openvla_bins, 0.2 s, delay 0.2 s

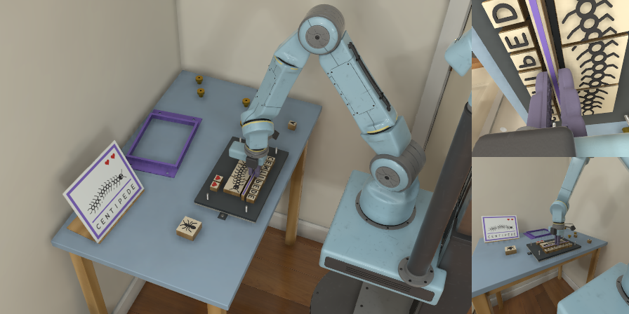R 58 45 1747, 0 70 71, -92 -27 27, 8. Base. Camera 1331, 0 -70 -72

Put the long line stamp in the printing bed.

128 128 128 127 128 128 82 128 128 128
